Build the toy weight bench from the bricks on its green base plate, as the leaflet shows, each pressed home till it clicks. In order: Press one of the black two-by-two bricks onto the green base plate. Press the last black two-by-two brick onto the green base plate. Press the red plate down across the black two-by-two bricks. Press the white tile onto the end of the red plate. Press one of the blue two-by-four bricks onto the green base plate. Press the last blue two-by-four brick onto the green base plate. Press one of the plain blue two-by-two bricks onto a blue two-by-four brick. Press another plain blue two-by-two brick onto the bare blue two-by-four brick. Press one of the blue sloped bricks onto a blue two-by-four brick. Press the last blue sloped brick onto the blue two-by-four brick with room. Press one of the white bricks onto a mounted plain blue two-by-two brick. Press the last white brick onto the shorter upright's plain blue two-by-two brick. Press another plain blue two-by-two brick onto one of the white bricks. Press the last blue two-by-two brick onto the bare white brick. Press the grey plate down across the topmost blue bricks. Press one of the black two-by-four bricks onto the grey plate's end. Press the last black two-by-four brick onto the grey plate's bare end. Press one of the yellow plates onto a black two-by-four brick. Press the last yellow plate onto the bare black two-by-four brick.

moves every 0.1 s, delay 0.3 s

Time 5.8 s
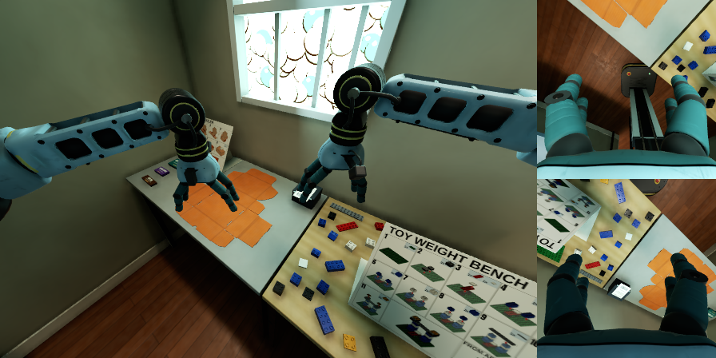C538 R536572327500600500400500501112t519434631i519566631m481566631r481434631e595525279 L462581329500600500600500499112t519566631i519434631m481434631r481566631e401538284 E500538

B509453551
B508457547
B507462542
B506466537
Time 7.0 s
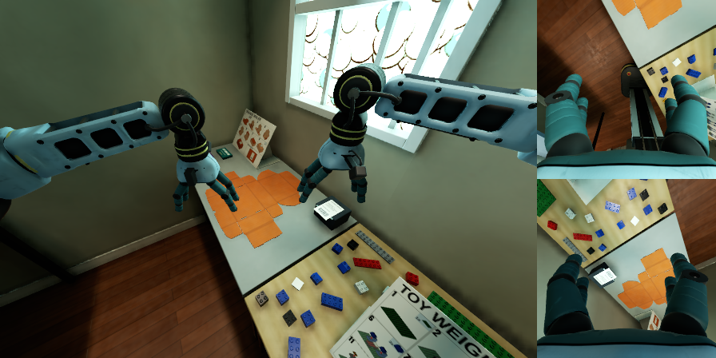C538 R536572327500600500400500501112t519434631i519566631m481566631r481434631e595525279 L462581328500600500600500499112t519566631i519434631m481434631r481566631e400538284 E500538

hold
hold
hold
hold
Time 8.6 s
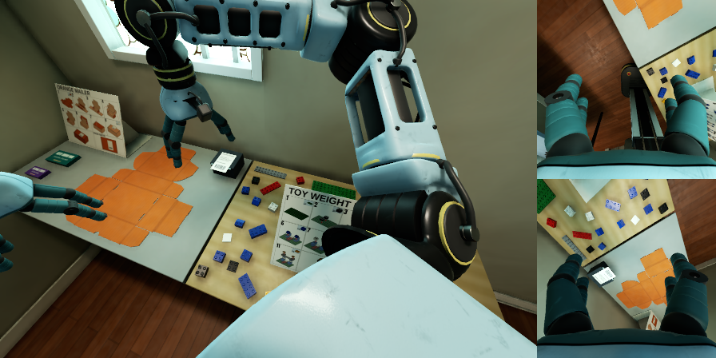C551 R457566327500600500428500431112t519434631i519566631m481566631r481434631e533520334 L402576277500600500572500569112t519566631i519434631m481434631r481566631e389532202 E456551

hold
hold
hold
R501501499t500501500i500499500m500499500r500501500
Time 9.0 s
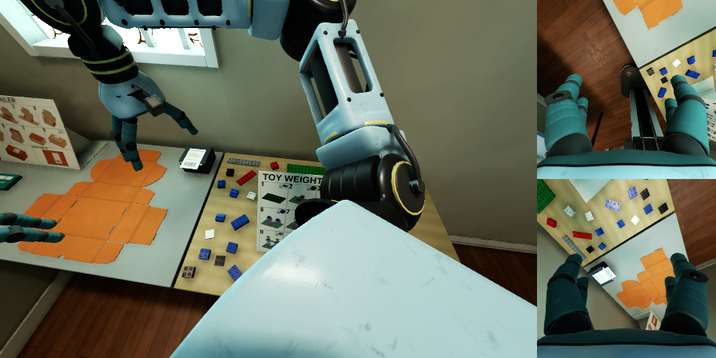C554 R444566320500600500438500422112t519434631i519566631m481566631r481434631e518519338 L397575263500600500562500578112t519566631i519434631m481434631r481566631e394532187 E448554

R500506495500497500500t500512500i500488500m500488500r500512500
R500514490500493500500
R498523482500485500500t500511500i500489500m500489500r500511500
R497531475500479500500t500511499i500490499m500490499r500510499
R496538470500474500500t500511500i500489500m500489500r500511500
R496543468500473500500t500511500i500489500m500489500r500511500
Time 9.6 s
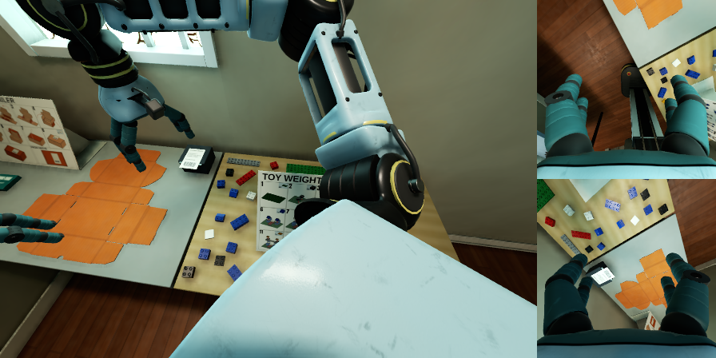C554 R443567319500600500440500420098t519444632i519557632m481557632r481443632e517520338 L397575263500600500562500578112t519566631i519434631m481434631r481566631e394532187 E448554

R496548467500472500500t500512500i500489500m500489500r500511500
R495551467500472501500t500512500i500489500m500489500r500511500
R495555467499472501500t500512500i500489500m500489500r500511500
R496557467499473501500t500512500i500488500m500488500r500512500
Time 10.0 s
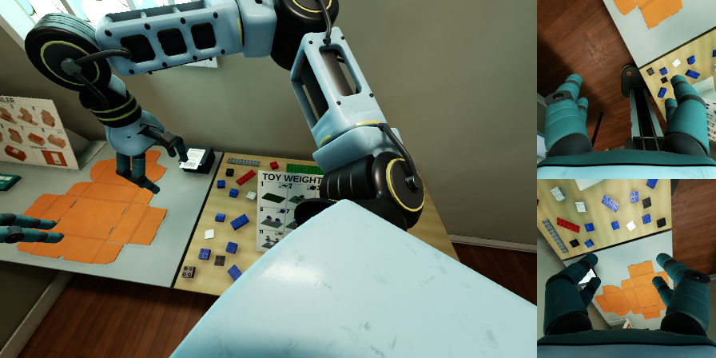C554 R442580310501600500464501407073t519457631i519545631m481545631r481455631e513523339 L397575263500600500562500578112t519566631i519434631m481434631r481566631e394532187 E448554

R496560467499473500500t500507500i500488500m500488500r500512500e471523493
R496561467500473501500t500506500i500489500m500489500r500511500e470523490
R495561467500472501500t500504500i500494500m500494500r500506500
R496561467500472501500t500505499i500494498m500494498r500506498
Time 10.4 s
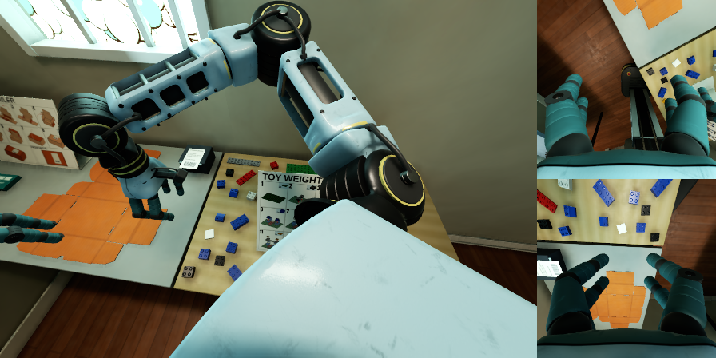C554 R440598299501600500496500400045t519471631i519533632m481533632r481467632e504530338 L397575263500600500562500578112t519566631i519434631m481434631r481566631e394532187 E448554

R495559467499472501500t500501500i500498500m500498500r500502500
R496557467499473501500i500499500m500499500r500501500
R495554468500473501500
R496551469500474501500
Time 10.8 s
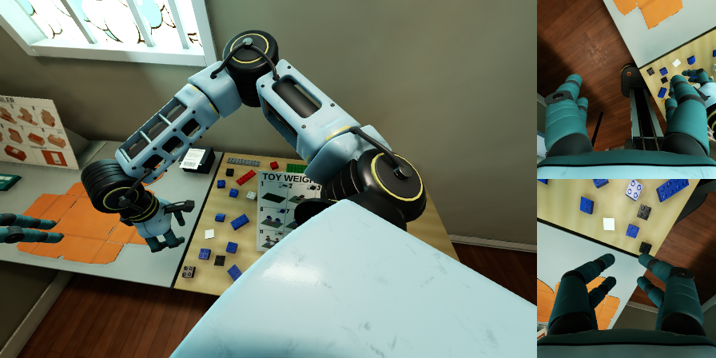C554 R438619288501600501528500404029t519478631i519523631m481523631r481477631e493539334 L397575263500600500562500578112t519566631i519434631m481434631r481566631e394532187 E448554

R496546475500478501500
R498542482500484501500
R499535491
R501529496
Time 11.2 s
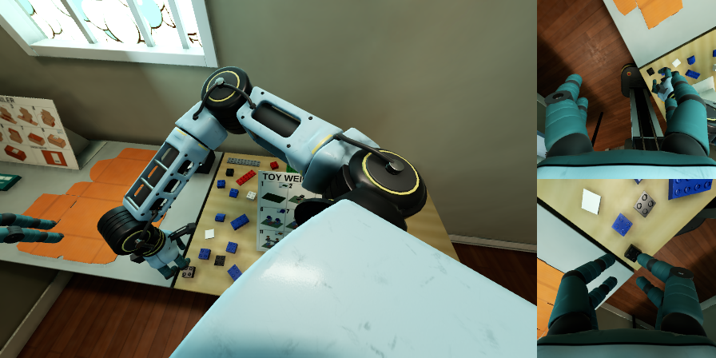C554 R436638277501600500557500418028t519478631i519522631m481522631r481478631e483550327 L397575263500600500562500578112t519566631i519434631m481434631r481566631e394532187 E448554

R501518500
R501509501500500501500
hold
hold
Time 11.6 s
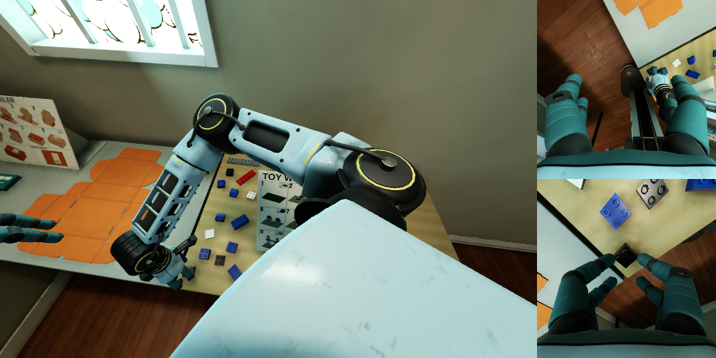C554 R435651272501600500568500427028t519478631i519522631m481522631r481478631e480558322 L397575263500600500562500578112t519566631i519434631m481434631r481566631e394532188 E448554

hold
hold
hold
R502499500
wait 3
R502507501
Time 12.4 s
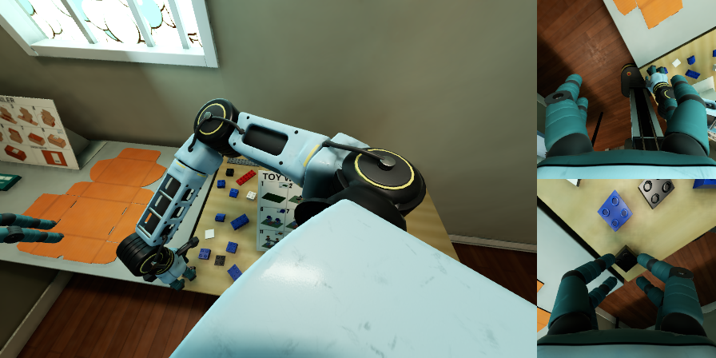C554 R435653273500600500568500427028t519478631i519522631m481522631r481478631e479559321 L397575263500600500562500578112t519566631i519434631m481434631r481566631e394532187 E448554

R502514501500499500500
R502518501
R502517501t500506500i500495500m500495500r500505500
R502512501
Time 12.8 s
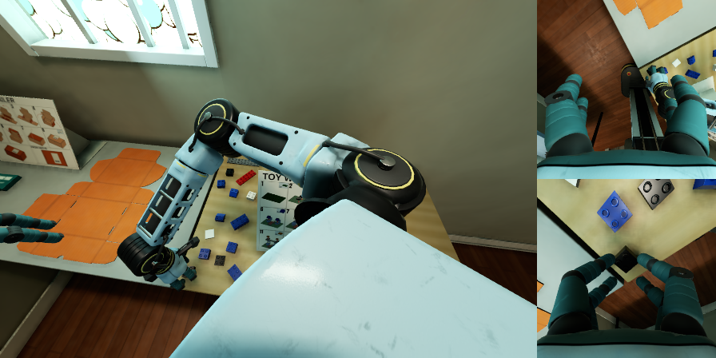C554 R435654273500600500568500427028t519478631i519522631m481522631r481478631e479559321 L397575263500600500562500578112t519566631i519434631m481434631r481566631e394532187 E448554

R501507500t500506500i500495500m500495500r500505500
Rt500506500i500495500m500495500r500505500
Rt500506500i500495500m500495500r500505500
Rt500506500i500495500m500495500r500505500
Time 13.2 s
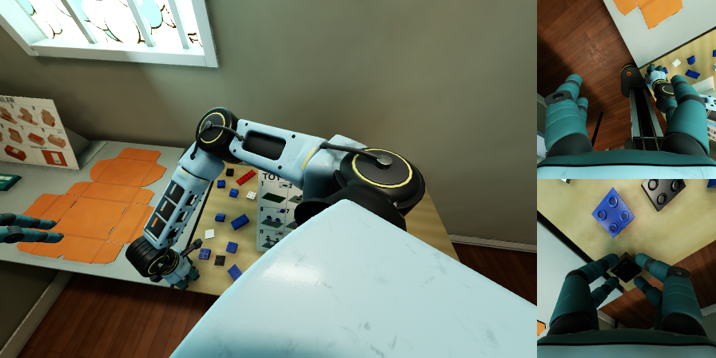C554 R436660273500600500569500427019t519483631i519518631m481518631r481482631e479563320 L397575263500600500562500578112t519566631i519434631m481434631r481566631e394532187 E448554

Rt500501500i500495500m500499500r500505500
Rt500505498i500493498m500493498r500506498
Rt500513494i500481491m500480491r500519491
Rt500521488i500470482m500469482r500529482
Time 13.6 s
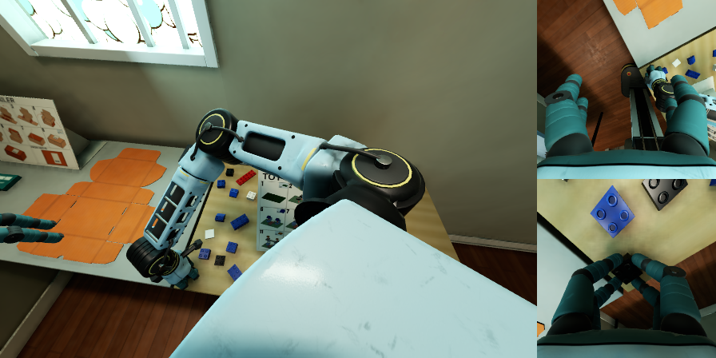C554 R435660273500600500569500427010t519488632i519514632m481514632r481486631e479563320 L397575263500600500562500578112t519566631i519434631m481434631r481566631e394532187 E448554

Rt500522487i500468479m500467479r500532479
Rt499517491i500473484m500473484r500526484
Rt498513494i500476487m500477487r500523488
R502495500i500477487m500478488r500521488
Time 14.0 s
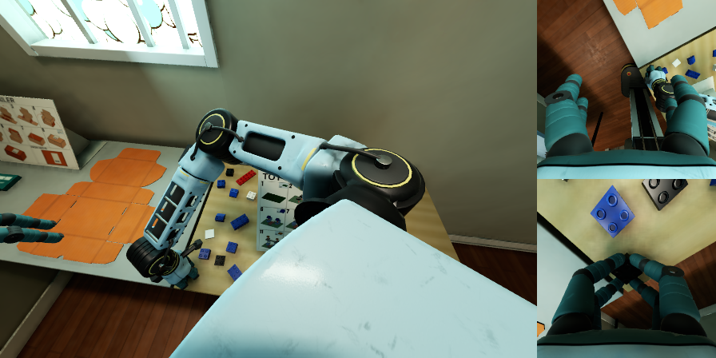C554 R435660273500600500569500427004t520492630i519511631m481511631r481489630e479563320 L397575263500600500562500578112t519566631i519434631m481434631r481566631e394532187 E448554

R502488500e500491502
R501480500e501484505
R501474500
R503473504
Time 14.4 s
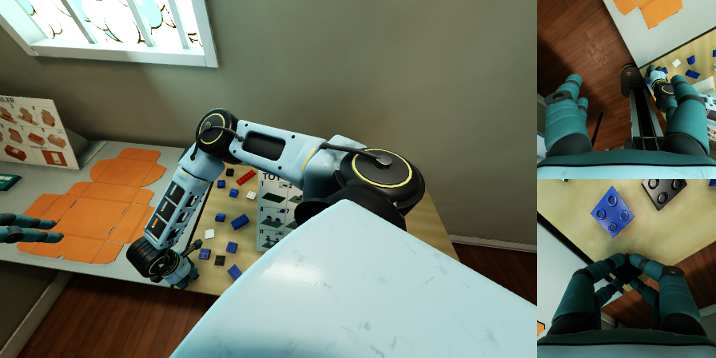C554 R436659273500600500569500427004t520491630i519511631m481511631r481489630e479563320 L397575263500600500562500578112t519566631i519434631m481434631r481566631e394532187 E448554

R508473510t499515492i500474485m500475485r500525486
R517475522t499517491i500471483m500472483r500528484
R526477536t499519489i500469480m500469480r500530481
R534479548500501500500
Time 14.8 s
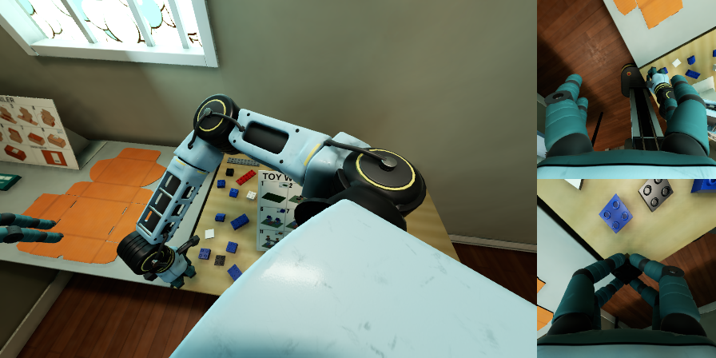C554 R436651274500600500569500427004t520491630i519511631m481511631r481489630e480557322 L397575263500600500562500578112t519566631i519434631m481434631r481566631e394531188 E448554

R538482556t498519490
R539484559500501499500
R538486560500501499500e557482531
R538488560e560488526
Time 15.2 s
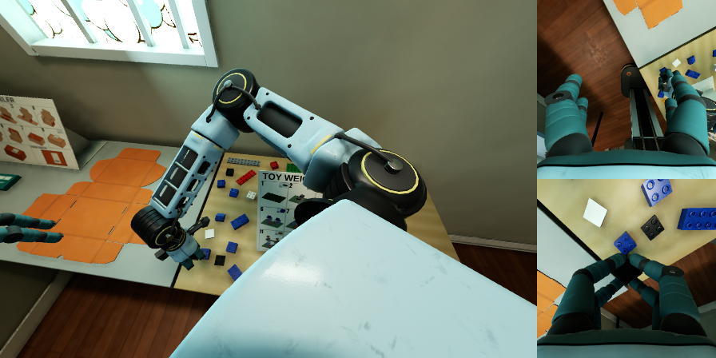C554 R444643286499600500568501427003t520492630i519511631m481511630r481489630e489551332 L397575263500600500562500578112t519566631i519434631m481434631r481566631e394532187 E448554

R537490560500501499500e566498523
R537493561e568506518
R537495561500501499500e568512512
R539497561e566510506
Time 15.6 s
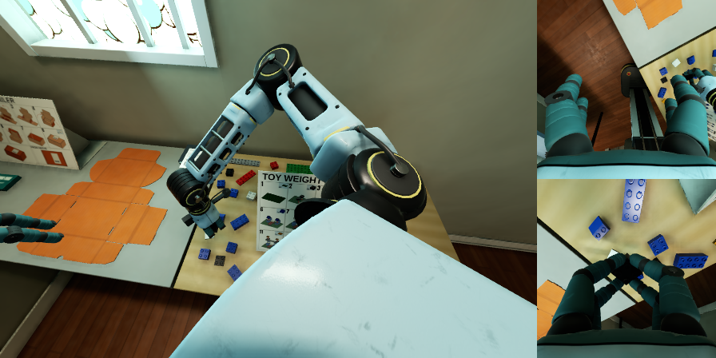C554 R457639306499600500568500426003t520492630i519511631m481511630r481489630e508545343 L397575263500600500562500578112t519566631i519434631m481434631r481566631e394532187 E448554

R541498559500501499500e564513500
R545500556501501499500t498518490i501469479m501470480r501530481e562512495
R550502552
R554503547501501499500
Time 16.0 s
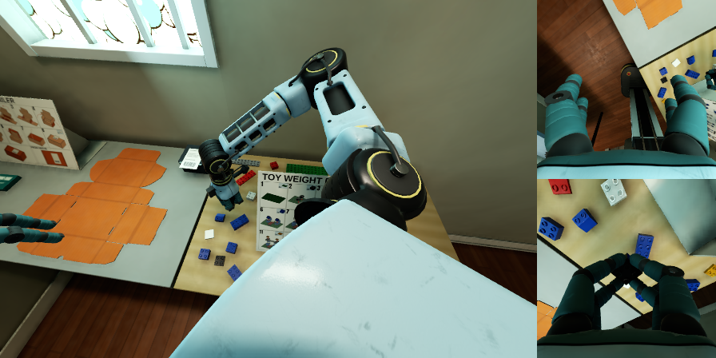C554 R469637326499600499567500426003t520492630i519511631m481511630r481489630e532548348 L397575263500600500562500578112t519566631i519434631m481434631r481566631e394532187 E448554

R558505542
R562507537500501499500
R564509533i501469480m501470481r501530481
R566510530501501499500i501469480m501470481r501530481
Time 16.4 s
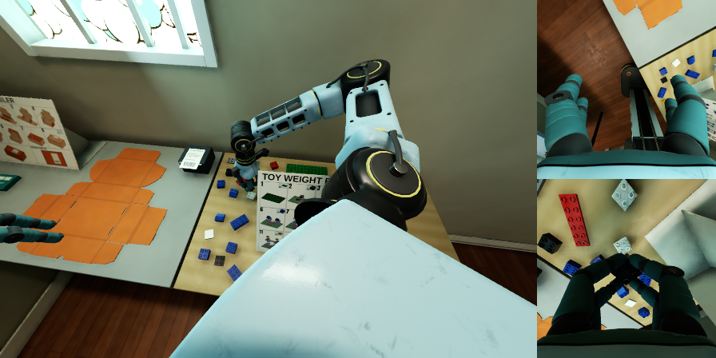C554 R485637343499600499566500425003t520492630i519511630m481511630r481489630e553551345 L397575263500600500562500578112t519566631i519434631m481434631r481566631e394532187 E448554

R567511527501501498500i501469480m501470481r501530481
R568513525i501469480m501470481r501530481
R568515523500501499500i501469479m501470480r501530480
R567516522500502499500i501469479m501470480r501530480
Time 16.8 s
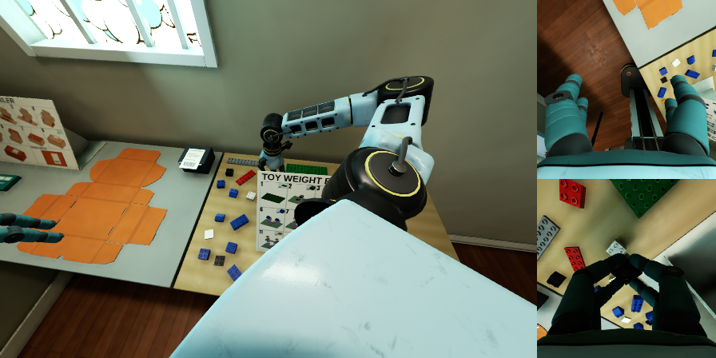C554 R506640355499600499565500424003t520492630i519511630m481511630r481489630e572554336 L397575263500600500562500578112t519566631i519434631m481434631r481566631e394532187 E448554

R566517521i501469480m501470481r501530481
R557518517i501469479m501470480r501530481
R544519513i502469479m502470480r502530481
R528521507i502469479m502470480r502530481
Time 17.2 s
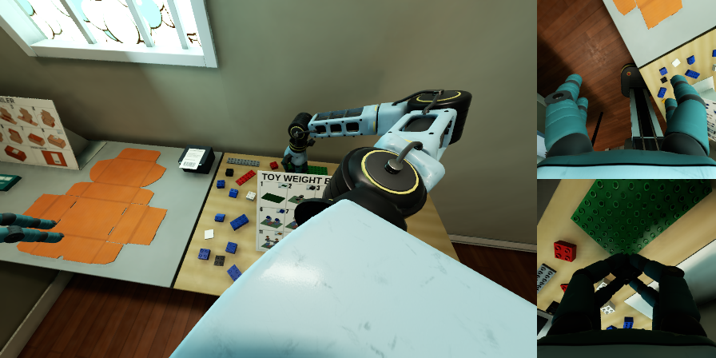C554 R528645363500600498564499423003t520492630i519511630m481511630r481489630e583556325 L397575263500600500562500578112t519566631i519434631m481434631r481566631e394532187 E448554

R514522503i502469479m502470480r502530481
R505518500i502469479m502470480r502530481
R501511499i502469479m502470480r502530481
Rt498518491i502469480m502470480r502530481
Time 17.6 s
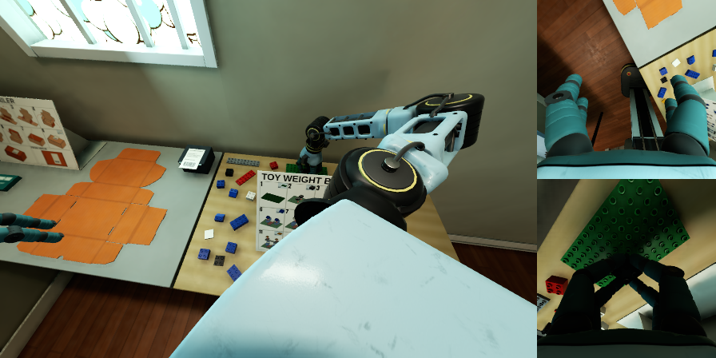C554 R543652368500600498564498423003t520492630i519511630m481511630r481489630e586555322 L396575263500600500562500578112t519566631i519434631m481434631r481566631e393532187 E448554

Rt498513494i502476486m502476487r502523487
Rt498512495i502477487m502478488r502522489
Ri502477487m502478488r502522488
Ri502477487m502478488r502522488
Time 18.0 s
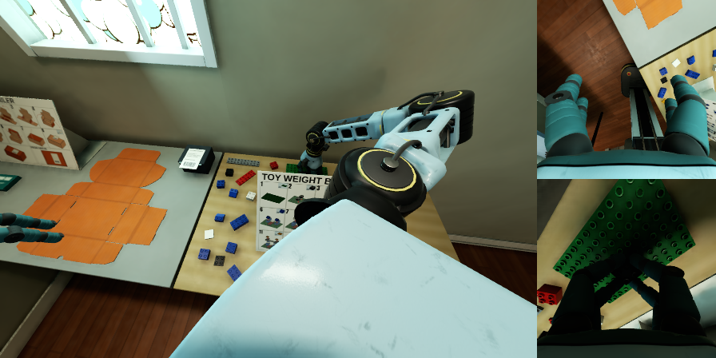C554 R543656368501600498564498423003t520491630i519511630m481511630r481489630e585555324 L396575263500600500562500578112t519566631i519434631m481434631r481566631e394532187 E448554

Ri502477487m502478488r502523488
Ri502477487m502478488r502523488
R499499498i502477487m502478488r502523488
Ri502477487m502478488r502522488
Ri502477487m502478488r502523488
Ri502477487m502478488r502523488
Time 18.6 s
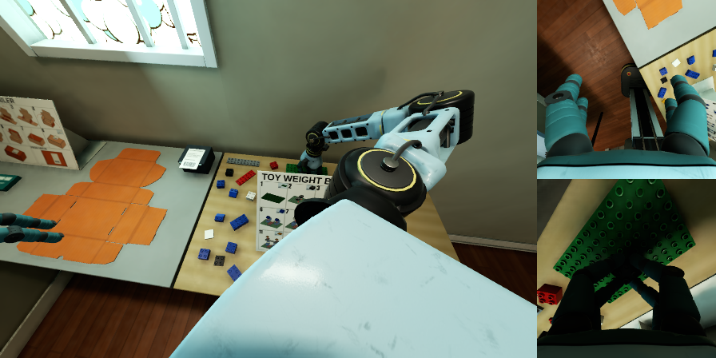C554 R543656368501600499564498423004t519491630i519511630m481511630r481489630e585555324 L396575263500600500562500578112t519566631i519434631m481434631r481566631e394532187 E448554

Ri502477487m502478488r502523488
Ri502477487m502478488r502523488
Ri502477487m502478488r502523488
R501499498502501500500i503477487m503478488r503523488
R501500498i503477487m503478488r503523488
R501502498502501501500i503477487m503478488r503523488
R501503498i503477487m503478488r503523488
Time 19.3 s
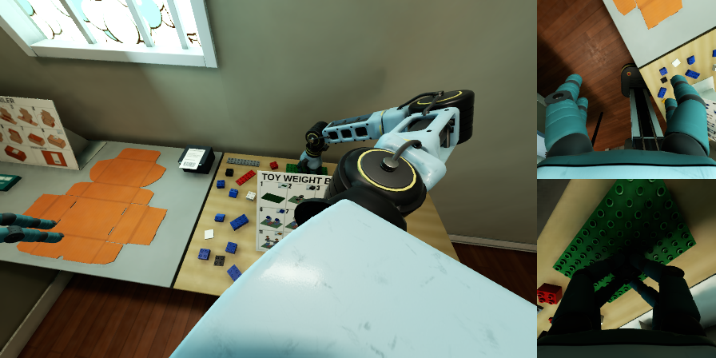C554 R543656368501600499564498423004t519491630i519511630m481511630r481489630e585555324 L396575263500600500562500578112t519566631i519434631m481434631r481566631e394532187 E448554

R501505499i503477487m503478488r503523488
R500507499i503477487m503478488r503523488e494495508
R500508499i503477487m503478488r503523488
R500509499t498514494i503476486m503476487r503524487
